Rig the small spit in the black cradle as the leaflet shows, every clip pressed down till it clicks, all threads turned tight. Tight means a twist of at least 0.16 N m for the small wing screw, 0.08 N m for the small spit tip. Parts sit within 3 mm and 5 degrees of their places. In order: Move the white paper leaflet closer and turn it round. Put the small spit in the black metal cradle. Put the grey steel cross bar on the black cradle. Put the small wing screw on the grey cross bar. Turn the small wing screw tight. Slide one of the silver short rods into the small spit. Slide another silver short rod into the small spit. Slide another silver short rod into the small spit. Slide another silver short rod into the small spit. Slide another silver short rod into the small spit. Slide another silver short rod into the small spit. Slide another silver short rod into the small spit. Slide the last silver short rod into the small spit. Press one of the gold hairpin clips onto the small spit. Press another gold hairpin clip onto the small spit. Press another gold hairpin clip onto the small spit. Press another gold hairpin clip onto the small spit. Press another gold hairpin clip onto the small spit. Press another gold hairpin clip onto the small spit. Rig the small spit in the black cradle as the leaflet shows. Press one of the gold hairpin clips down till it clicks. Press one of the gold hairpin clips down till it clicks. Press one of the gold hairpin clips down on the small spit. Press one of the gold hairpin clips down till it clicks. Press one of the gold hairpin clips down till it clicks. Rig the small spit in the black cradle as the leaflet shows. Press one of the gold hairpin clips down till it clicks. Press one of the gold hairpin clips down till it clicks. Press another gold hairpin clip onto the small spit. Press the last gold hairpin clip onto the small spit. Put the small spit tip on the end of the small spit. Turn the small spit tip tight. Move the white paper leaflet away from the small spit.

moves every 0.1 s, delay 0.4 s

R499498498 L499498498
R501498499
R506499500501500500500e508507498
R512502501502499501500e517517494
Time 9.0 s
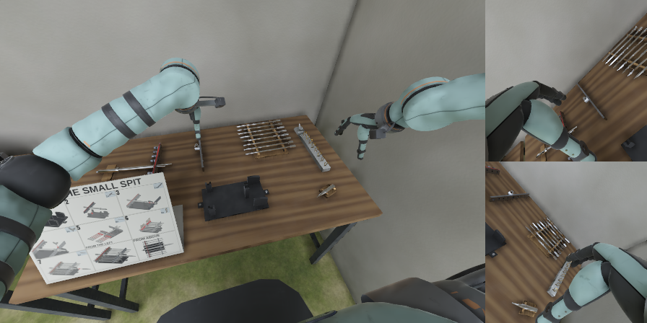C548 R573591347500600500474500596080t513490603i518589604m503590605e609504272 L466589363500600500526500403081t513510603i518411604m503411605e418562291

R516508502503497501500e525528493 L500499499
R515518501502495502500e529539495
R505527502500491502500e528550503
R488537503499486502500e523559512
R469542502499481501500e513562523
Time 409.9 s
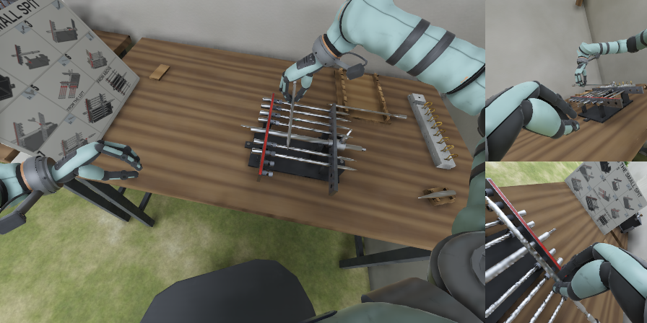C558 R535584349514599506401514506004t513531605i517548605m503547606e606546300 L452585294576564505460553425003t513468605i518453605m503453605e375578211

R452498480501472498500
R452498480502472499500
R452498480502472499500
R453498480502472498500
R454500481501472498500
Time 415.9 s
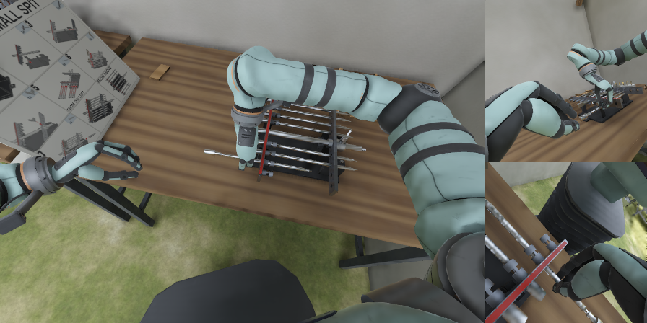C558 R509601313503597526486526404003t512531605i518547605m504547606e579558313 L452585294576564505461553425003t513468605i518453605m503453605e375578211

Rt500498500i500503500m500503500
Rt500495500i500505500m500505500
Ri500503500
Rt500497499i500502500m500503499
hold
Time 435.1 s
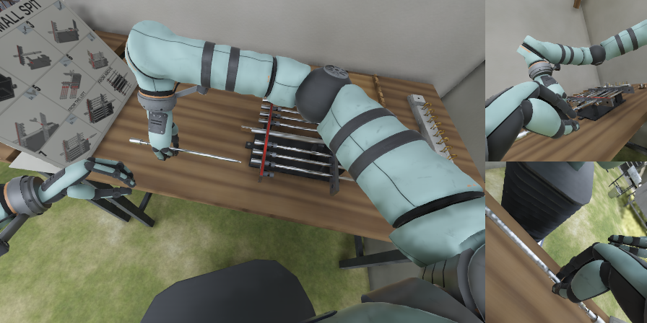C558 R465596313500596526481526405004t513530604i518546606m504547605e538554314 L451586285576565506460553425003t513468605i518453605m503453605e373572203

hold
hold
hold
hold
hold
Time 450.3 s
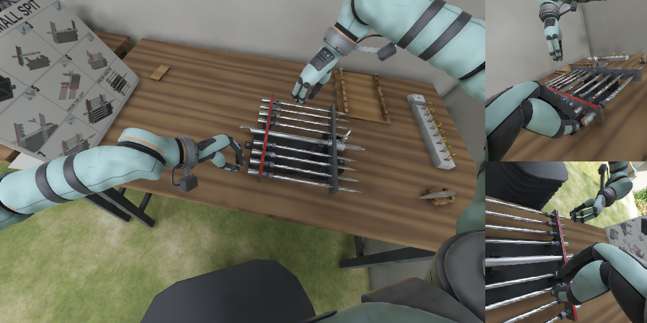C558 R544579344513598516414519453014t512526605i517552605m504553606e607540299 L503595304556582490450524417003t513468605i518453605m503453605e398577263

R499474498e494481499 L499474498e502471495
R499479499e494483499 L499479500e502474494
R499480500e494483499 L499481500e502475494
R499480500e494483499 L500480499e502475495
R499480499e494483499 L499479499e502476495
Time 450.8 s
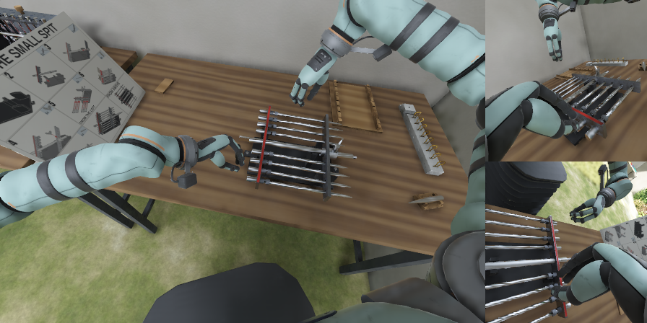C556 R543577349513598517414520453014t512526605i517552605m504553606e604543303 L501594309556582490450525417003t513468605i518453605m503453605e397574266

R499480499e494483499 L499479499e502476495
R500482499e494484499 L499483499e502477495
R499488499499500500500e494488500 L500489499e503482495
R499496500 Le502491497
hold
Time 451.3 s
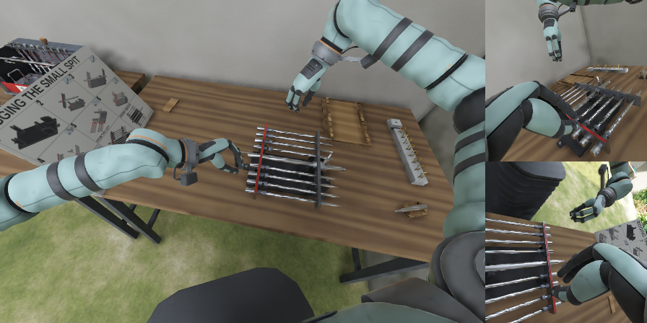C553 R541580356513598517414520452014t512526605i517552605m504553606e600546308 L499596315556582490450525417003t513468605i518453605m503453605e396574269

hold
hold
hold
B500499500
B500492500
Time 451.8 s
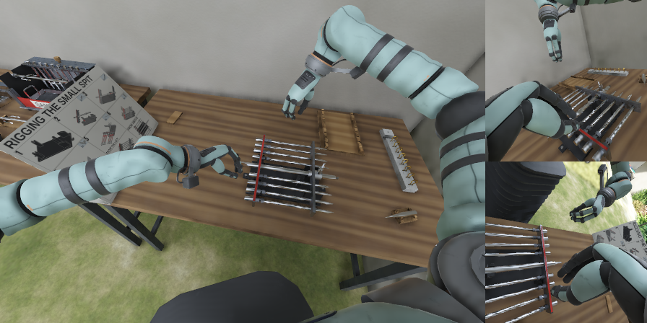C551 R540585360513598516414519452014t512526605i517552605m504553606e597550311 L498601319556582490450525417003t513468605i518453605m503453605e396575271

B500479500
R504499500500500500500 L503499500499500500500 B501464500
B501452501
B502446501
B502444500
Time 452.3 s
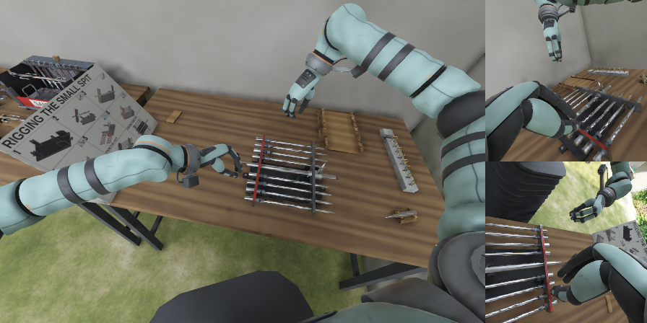C552 R540584360513598516414519452014t512526605i517552605m504553606e599549311 L499600319557582491450525417003t513468605i518453605m503453605e398575271

B501446500
B501453501
L495497496 B501464500
B500479500
R495497497
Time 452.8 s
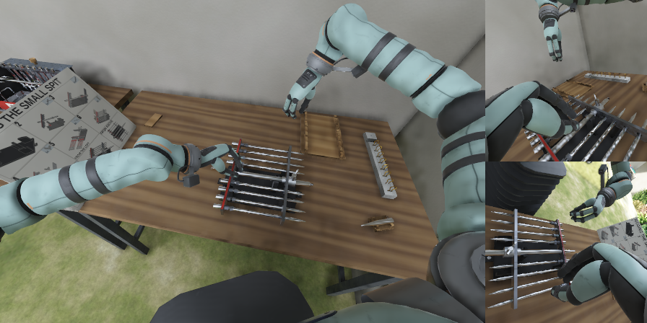C552 R540584360513598516414519452014t512526605i517552605m504553606e596549310 L498600319556582490450524417003t513468605i518453605m503453605e395574270

hold
hold
hold
hold
hold
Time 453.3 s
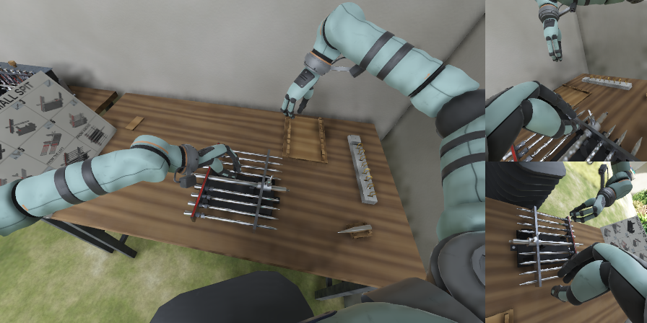C552 R538584359513598516414519452014t512526605i517552605m504553606e594549310 L497600319556582490450524417003t513468605i518453605m503453605e393574269

hold
hold
hold
R503501500500503500500 L495500501501500501500
R510505502500508501500 L493501506502499503500
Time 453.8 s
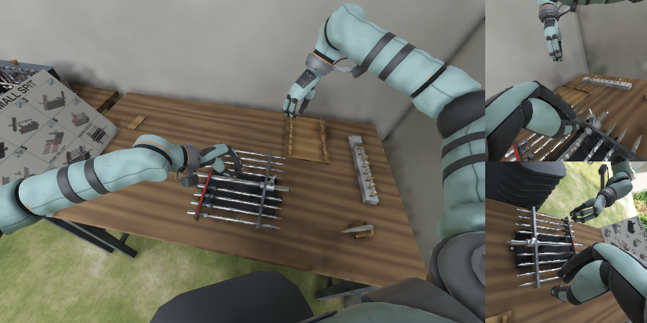C552 R540584359513598516414519452014t512526605i517552605m504553606e597549311 L498600319557582490450524417003t513468605i518453605m503453605e396574270

R520510505500516502500 L488503513503498507500
R529515508499522502500 L482506520505498510500
R537519510499528502500 L476508525506498512500
R540521511500532502500 L471509529507497514500
R542522512500533503500 L470510531508497515500
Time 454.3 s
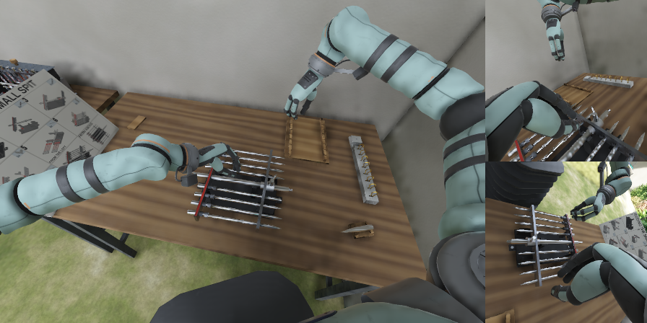C552 R542585360513598515412519457014t512526605i517552605m504553606e600550310 L497601321555583491450524417003t513468605i518453605m503453605e396574270

R542522512500533503500 L470510531508497515500
R541522512500532503500 L470510531508497515500
R541521512500532503500 L470510531508497515500
R540520511500531502500 L470510531508497515500
R537520510501529502500 L470510531508496515500
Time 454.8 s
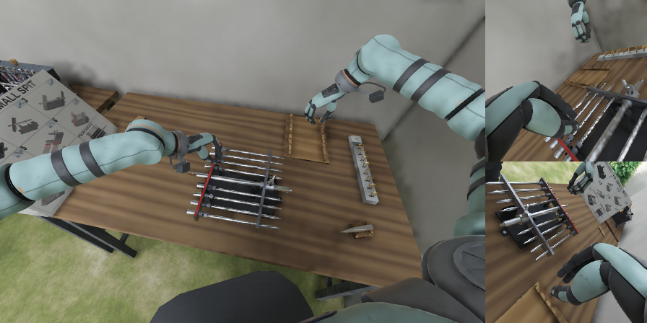C552 R562597366514599506401513510014t512526605i517552605m504553606e611553299 L482606336534594503448522417003t513468605i518453605m503453605e395568272

R535519509502528502500 L470511531508496515500
R534518509502527501500 L471511530508497515500
R533517509502526501500 L474509527507497513500
R532517508502526501500 L479507522506498511500
R532517508502525501500e499503500 L485504515504498508500
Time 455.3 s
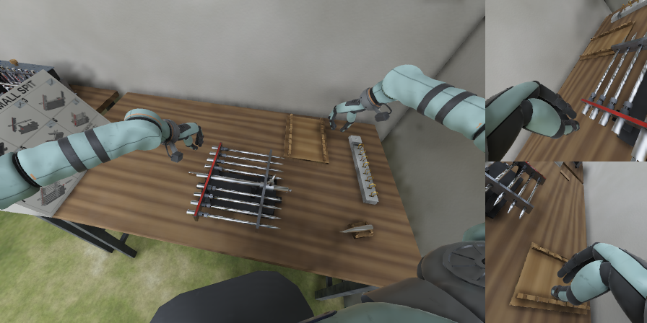C552 R585610373509600498424509564014t512526605i517552605m504553606e618554291 L465613355505598518447518417003t513468605i518453605m503453605e398565275

R532517508502525501500 L491502508503499505500
R532517509503526501500 L496500503
R531517509503526501500
R527515507502523501500
R523512506501519501500 L499499498
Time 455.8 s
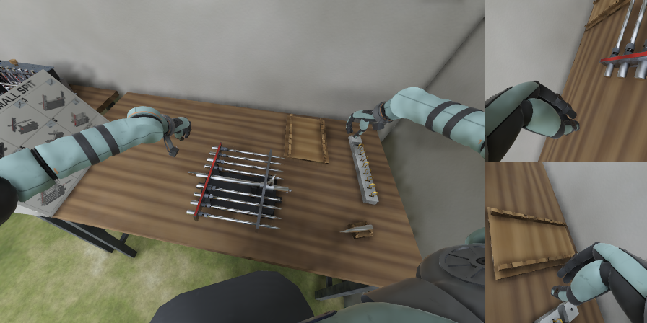C552 R604621379504600497465504593014t512526605i517552605m504553606e619556289 L451618369482594528447515417003t513468605i518453605m503453605e403566279

R516509504501514501500
R508505502501509500500
R503500501
hold
hold
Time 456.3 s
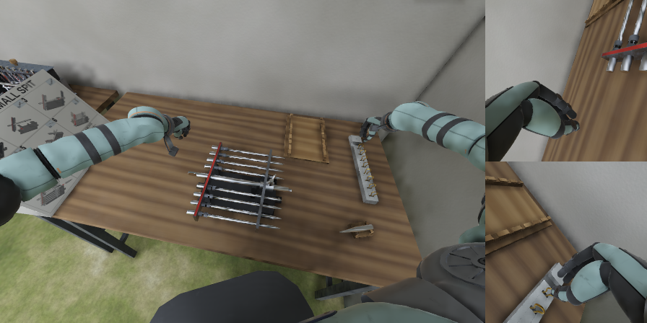C552 R621630384500600499509501600014t512526605i517552605m504553606e617561291 L450619370481593530447515417003t513468605i518453605m503453605e403567279

hold
hold
R498500498
R498503498
R498507498
R498510498
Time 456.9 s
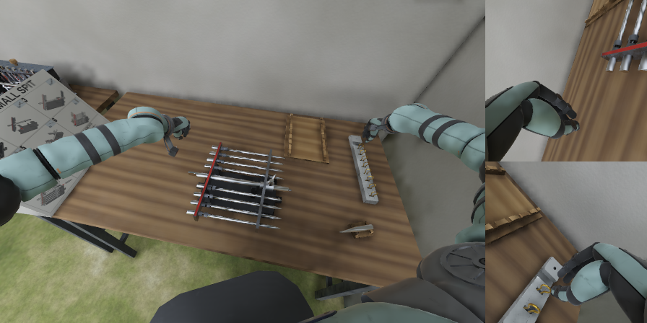C552 R623632385500600500517500599014t512526605i517552605m504553606e615562293 L450619370481593530447515417003t513468605i518453605m503453605e403567279

R498510498
R498510498
R499507498
R500504498
hold
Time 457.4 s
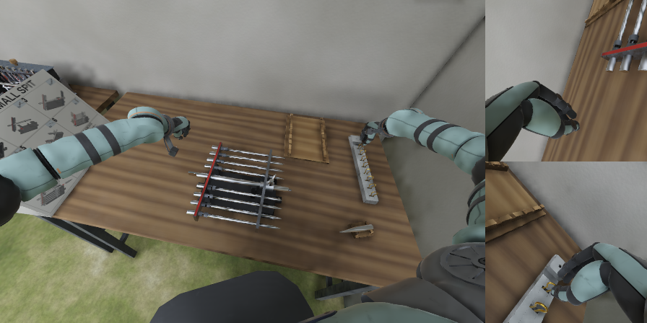C552 R623636385500600500517500599014t512526605i517552605m504553606e615564293 L450619370481593530447515417003t513468605i518453605m503453605e403567279

hold
Rt500503500i500497500m500496500
Rt500505500i500494500m500494500
hold
Rt500505500i500494500m500494500
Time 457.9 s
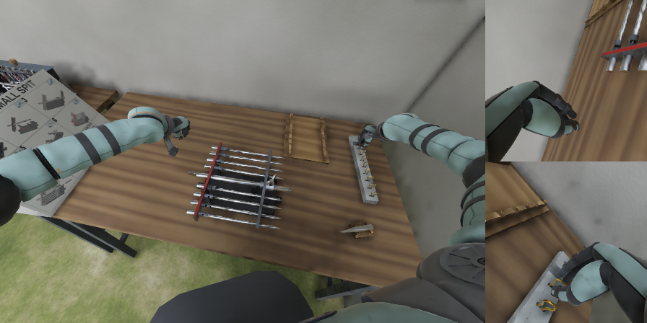C552 R623640385500600500517500599014t512526605i517552605m504553606e613567294 L450619370481593530447515417003t513468605i518453605m503453605e403567279

Rt500505500i500494500m500494500
Rt500505500
Rt500502499i500497499m500498499
Rt501506498i500496498m500498498
Rt501510496i500494497m500497497
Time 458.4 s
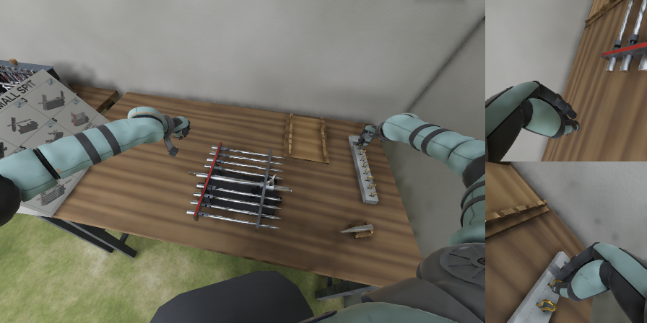C552 R623640385500600500517500599002t512531605i517546606m504546606e613567294 L450619370481593530447515417003t513468605i518453605m503453605e403567279

Ri500497498
Ri500497498
hold
R499495498
R499493498
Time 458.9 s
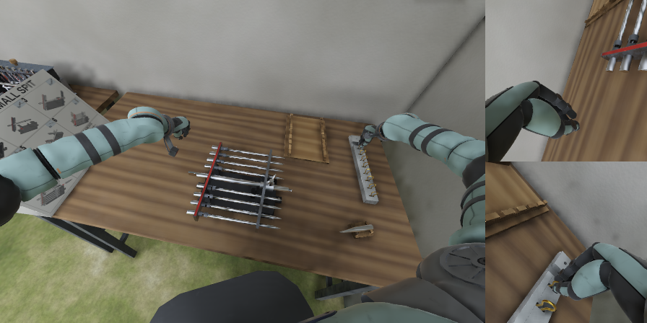C552 R623640385500600500517500599000t512531605i518542605m504544605e613567294 L450619370481593530447515417003t513468605i518453605m503453605e403567279

R498488498
R495482498500499500500
R487480497500496500500
R477481496500493500500
R465484495500488500500
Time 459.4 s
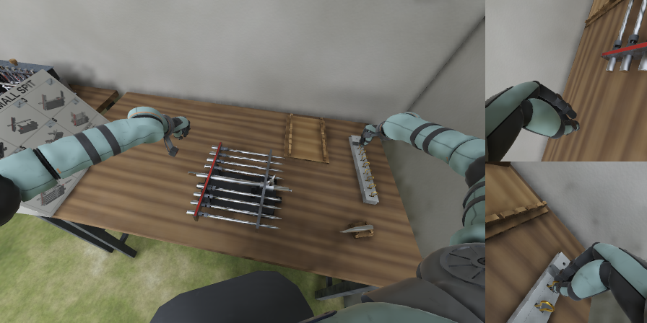C552 R622638385500600500517500599000t512531605i518542605m503544605e614567293 L450619370481593530447515417003t513468605i518453605m503453605e403567279

R454488494500485501500
R449491493500484501500e499494503
R447492493500483500500
R446493493500482500500
R446493493500482501500
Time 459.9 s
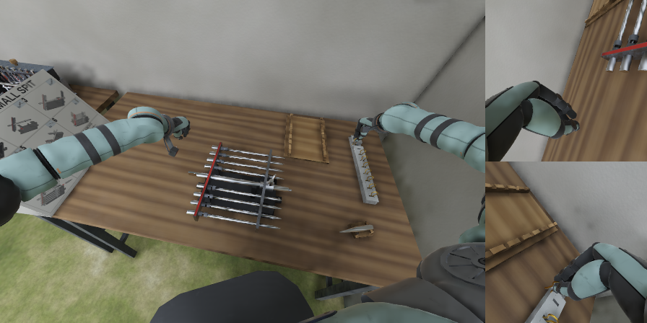C552 R610630383501600500502500600000t512532605i518542605m503544605e617560291 L450619370481593530447515417003t513468605i518453605m503453605e403567279

R447492493500483501500
R447493493499483500500
R447493493499483500500
R447493493500483501500
R447492493500483501500
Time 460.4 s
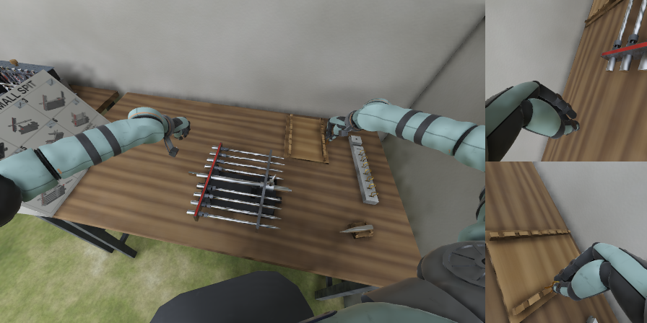C552 R581627380500600501470500595000t512532605i518542605m503544605e616559293 L450619370481593530447515417003t513468605i518453605m503453605e404567279

R447492493500483500500
R447493493500483500500
R447493493500483500500
R448492493500483501500t502511496m500498499e473504520
R447492493500482501500e470505519
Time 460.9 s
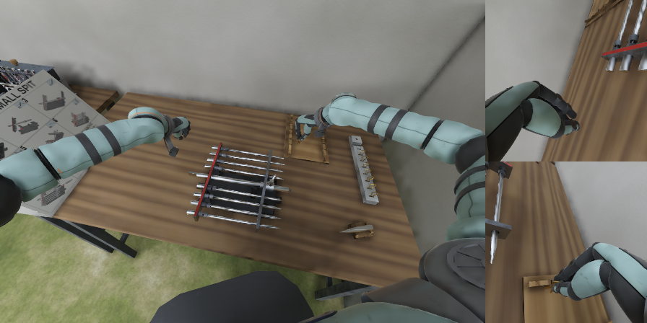C552 R552624377500600500441500580000t512532605i518542605m503544605e609562300 L450619370481593530447515417003t513468605i518453605m503453605e404567279

R447492493500483500500
R448493493500483500500
R448493493500483500500
R448492493501483501500
R451494494501484501500
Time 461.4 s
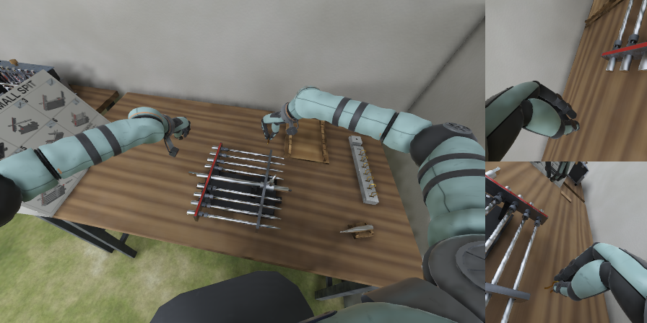C552 R522621373500600500417500556000t512532604i518542605m503544605e596566309 L450619370481593530447515417003t513468605i518453605m503453605e404567279

R456497494500486500500
R467501495500490500500
R479504496501493500500
R490505497
R498504498
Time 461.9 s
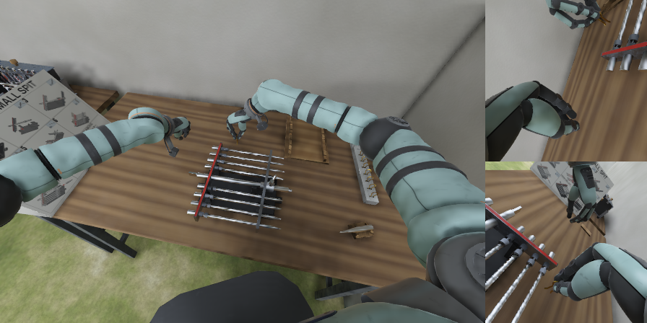C552 R495618370500600500404500527000t512532604i518542605m503544605e575569318 L450619370481593530447515417003t513468605i518453605m503453605e404567279

hold
R501499499
hold
hold
hold
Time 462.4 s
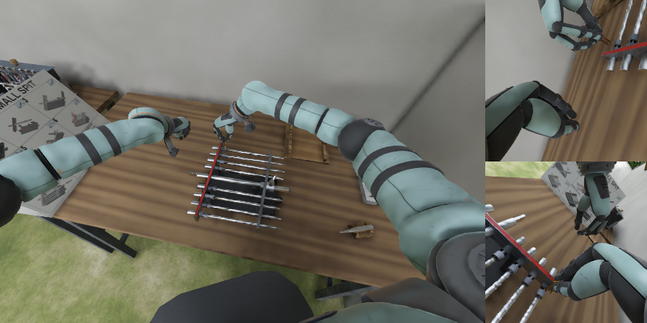C552 R486621369500600500402500518000t512532604i518542605m503544605e564571319 L450619370481593530447515417003t513468605i518453605m503453605e404567279

hold
R501498499
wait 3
R501499498499501502500t503515494i499493496m500496499
R501499498498502504500t504519492i499491495m500495498
R500500498497503505500i499490495
R500501498497504505500t504520492i499490495m501493497
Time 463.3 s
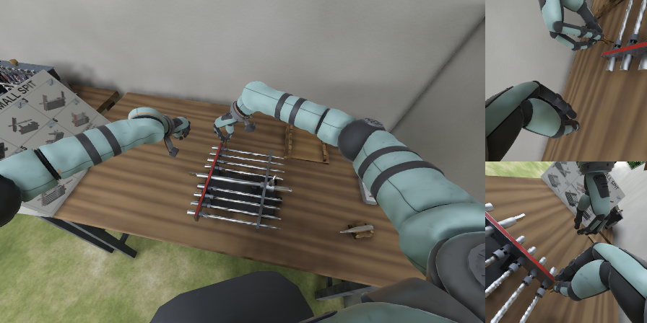C552 R487621369500600500402500518000t512532604i518542606m503545605e564571319 L450619370481593530447515417003t513468605i518453605m503453605e404567279

R500503498498503503500
R500505498499501501500
R500504498i496489494
R500503498
hold
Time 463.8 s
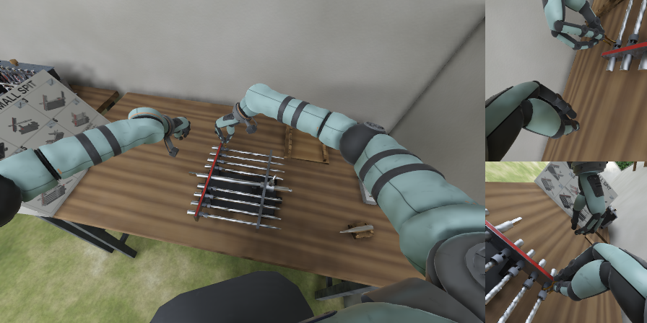C552 R487622369494600496403495523000t512532604i519541605m503544606e566573318 L450619370481593530447515417003t513468605i518453605m503453605e404567279

Rt504518493i503489496
R501502499
hold
Rt502515494i499487495m500493497
R500499498t501512495i497488495m500494497
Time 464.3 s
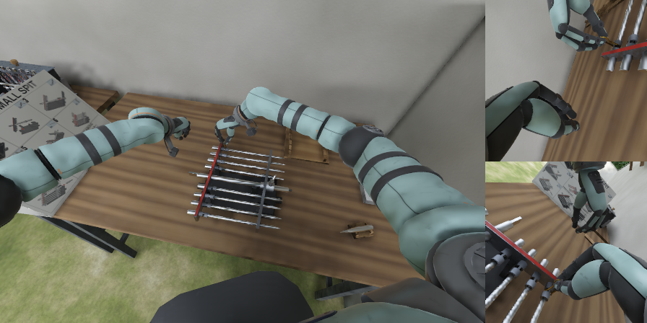C552 R486624369492600496403494524000t512534604i514544605m504544606e566575318 L450619370481593530447516417003t513468605i518453605m503453605e404567279

R501496498t501511495
R501494499t501510496i497489496
R500493499t501510496i499491496
R500494498t501510497i500492497m500495498
Rt501509497
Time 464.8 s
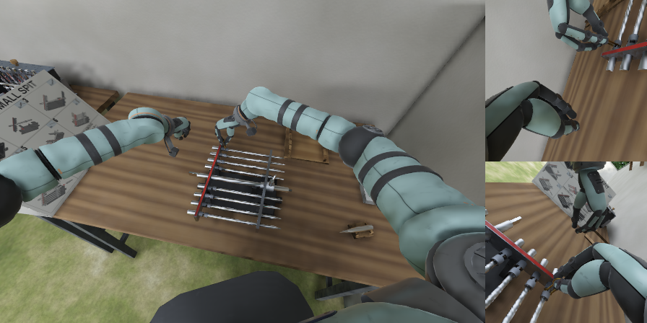C552 R486623369492600496403494524000t514535604i520544606m504545606e566575318 L450619370481593530447515417003t513468605i518453605m503453605e404567279

Rm500496498
hold
R500499499t501511496i499491496m500495497
R500499499500498501500t502516493i499487494m501493496
R500499499500497503500t502517492
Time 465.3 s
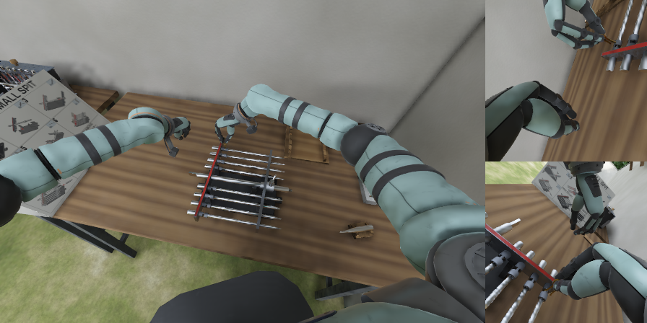C552 R487622369493600496403494524000t513534604i517544606m503544606e566573318 L450619370481593530447516417003t513468605i518453605m503453605e404567279

R500500499499495504500
R500501499499494504500
R500502499500497503500
R500504499
R500504499
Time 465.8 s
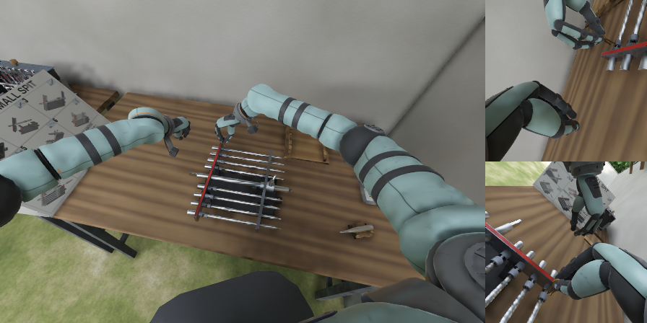C552 R486622369491599495403492522000t513534604i517544606m504544606e566574317 L450619370481593530447515417003t513468605i518453605m503453605e404567279

R501502499
R501500499
R500499498500499500500
hold
hold
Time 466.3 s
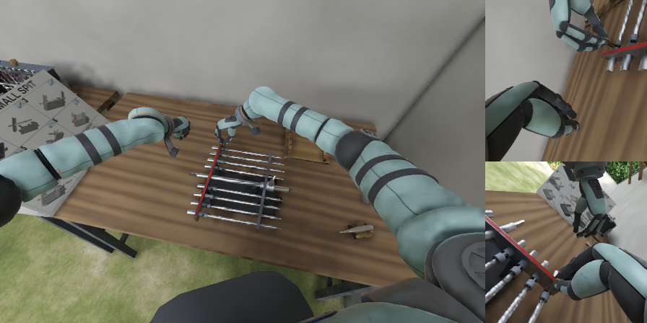C552 R486624369487599494402488516000t513534604i517544606m504544606e564577317 L450619370481593530447515417003t513468605i518453605m503453605e404567279

R500499499500501500500
R500501499t501516493i499487494
R501503498501501501500
R501504498
R500505499501501500500
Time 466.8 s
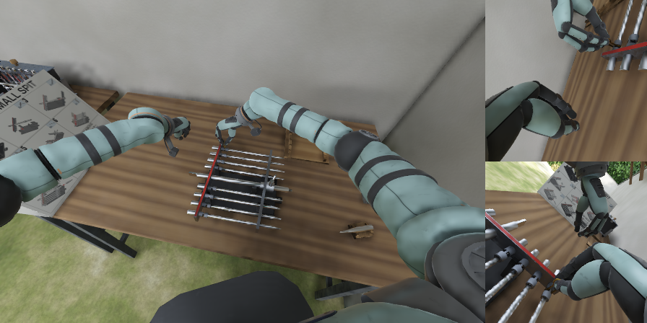C552 R486625369487599493402488516000t513534604i517544606m504544606e564577317 L450619370481593530447515417003t513468605i518453605m503453605e404567279

R500505499
R500504498
R500506499
R501507499
R501507499t501515494
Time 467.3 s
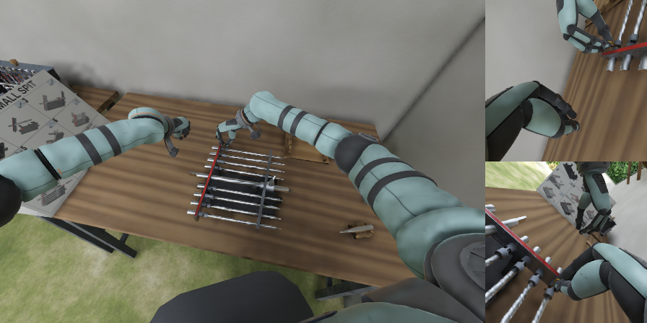C552 R486627369486599495402487517000t513534603i514544605m504544606e564579316 L450619370481593530447515417003t513468605i518453605m503453605e404567279

hold
hold
R500502499
R501500499
R501498499
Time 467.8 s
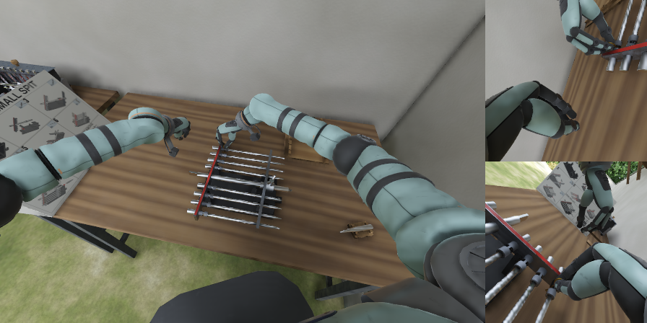C551 R486629369486599495402487518000t513535603i514544605m504544605e564580316 L450619370481593530447516417003t513468605i518453605m503453605e404567279

R501498499t500516494i502486494
hold
R500499500
hold
R500499499
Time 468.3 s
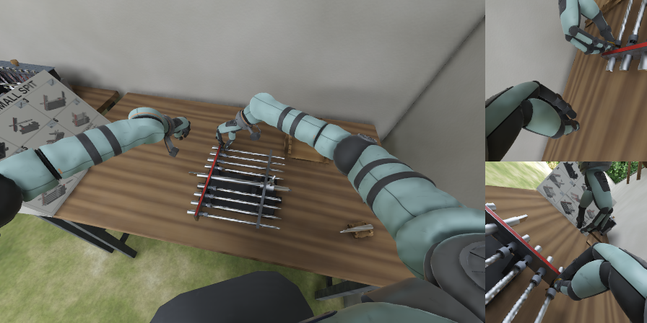C551 R486628369486599495402487517000t513534604i514544605m504543605e564579316 L450619370481593530447516417003t513468605i518453605m503453605e404567279

hold
Rt498515494i502487495m499495498
R500497499t498512495i502489496
R500496499t497510496i501490496m500496498
R500495499t497509496i498492497m500497498
R500493499t497509497i499493497m500498499
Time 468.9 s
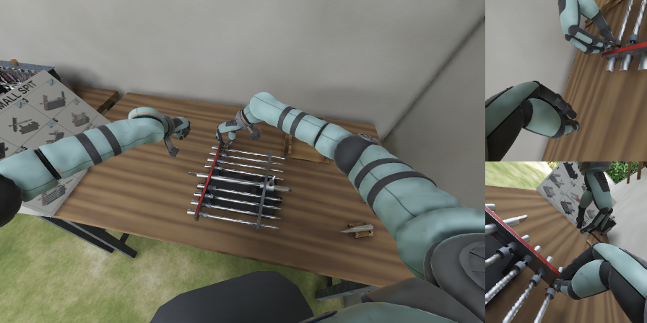C552 R486628369486599495402487518000t513534604i515544605m504543605e564579316 L450619370481593530447516417003t513468605i518453605m503453605e404567279

Rt497509497m500498499
Rt497508497
Ri499494498
Rt499508497
Rt499506498i499496499m500499500 L501499496
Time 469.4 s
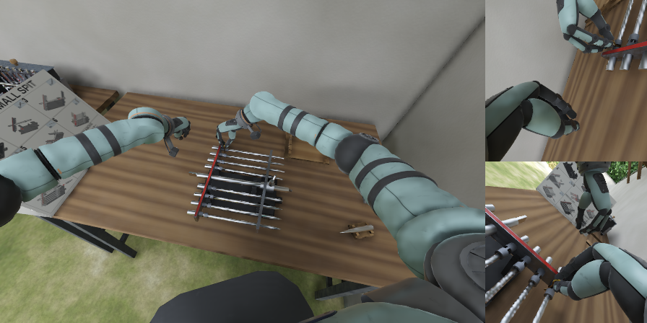C552 R486627369486599495402487518000t513533604i518544606m503543605e565579316 L450619370481594530447515417003t513468605i518453605m503453605e404567278

Rt500502500i500498500 L502500486501498501500
Rt500499500i501500500m500501500 L503501475503496502500
R500495498t500499500i501501500e500496502 L503501469504496503500
R501493498t500498500i500503500m500502500 L502501471503497503500
R505490499500502500500t500498500i500503500m500503500 L502500483502498501500
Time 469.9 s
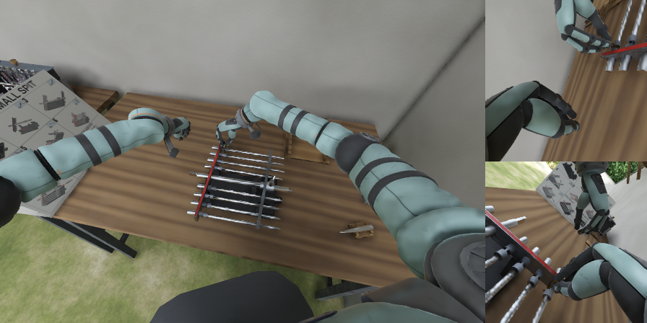C552 R486626369486599495402487518000t511532604i518545606m503543606e565578316 L451619369480593530447516417003t513468605i518453605m503453605e404567278

R512488499500504500500t500495500i500507500m500508500 L501499494
R523489500500507500500t501496499i500506499
R534491500500510499500t501497500
R543495501500514499500
R548498501500516499500i499501500
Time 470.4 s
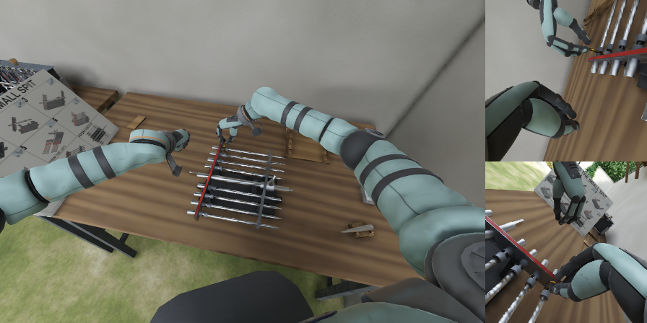C552 R488623369486599495403487520004t511529605i518547606m503546606e567576317 L452620357475591534451519415003t513468605i518453605m503453605e398572272

R550498501500516498500
R550498501499516498500
R550499501499517498500
R550499501500517498500e530484484
R549499501500517498500e527484483
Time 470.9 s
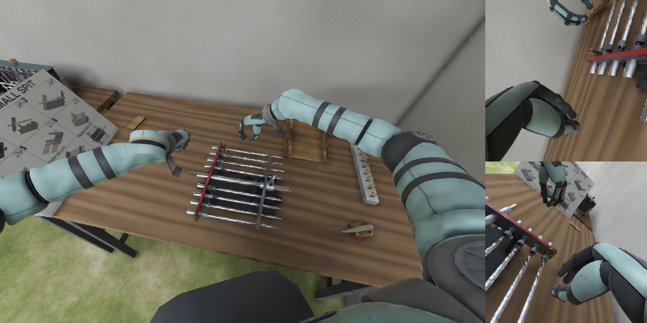C552 R510620370487599499410489543014t512526605i518553605m503552606e586573312 L452620357475591534451518415003t513468605i518453605m503453605e397572272

R549498501500517498500
R549498501499516498500
R549498501499517499500
R549499501500517498500
R549499502499517498500
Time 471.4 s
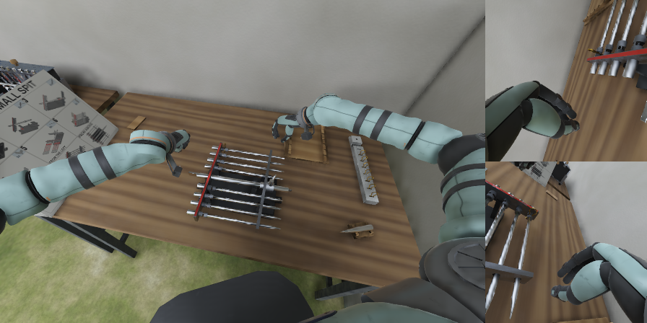C552 R538621372490600502429492570014t512526605i517553605m503552606e605565302 L452620357475591534451518415003t513468605i518453605m503453605e397572272

R549498502499517498500
R549498501499518498500
R549498501499518498500
R550498501499517498500
R549498501499517499500
